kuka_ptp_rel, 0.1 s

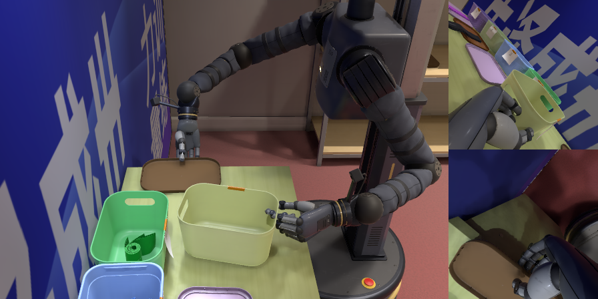R joints 62 15 -76 77 83 -56 139, 551 130 2, -3 97 -25, 8 -25 -96, 22, tips 15 29 123, 21 66 125, 4 66 125, -12 64 122, -28 66 110. L joints -39 -1 55 129 96 -37 23, 318 441 85, 87 -49 -11, -49 -87 0, 3, tips 15 -32 124, 16 -57 126, 6 -43 71, -10 -40 63, -21 -39 57. Torso joints 550. Camera 454 1259 814, -2 -83 -56, -100 2 1

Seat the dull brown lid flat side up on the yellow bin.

R: GRIP(16.3)
R: SET_ring({ring_x 0.0, ring_y -1.4, ring_z 0.0})
R: SET_little({little_x 0.0, little_y -1.7, little_z 0.0})
L: GRIP(0.0)
